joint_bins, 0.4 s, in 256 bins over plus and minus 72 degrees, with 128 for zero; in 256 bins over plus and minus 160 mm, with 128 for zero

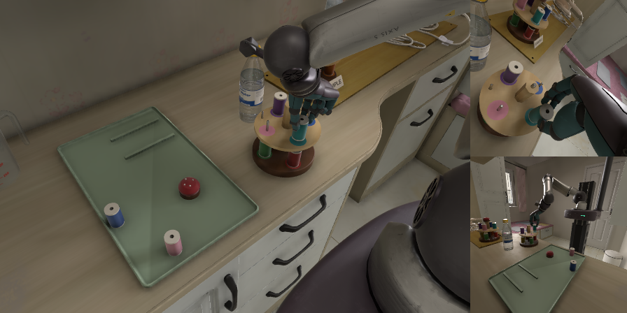R joints 71 64 68 121 72 -81 -47, 424 -207 155, 0 0 -100, 18 -98 0, 24, tips 15 26 125, 25 66 126, 6 65 125, -10 43 56, -22 42 51. Torso joints 754. Base. Camera 80 247 613, 54 -43 -72, -61 -79 2

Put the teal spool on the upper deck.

112 127 133 134 137 118 143 117 128 120 128 127 136 128 128 136 128 128 127 133 129 126 133 127 128 128 128
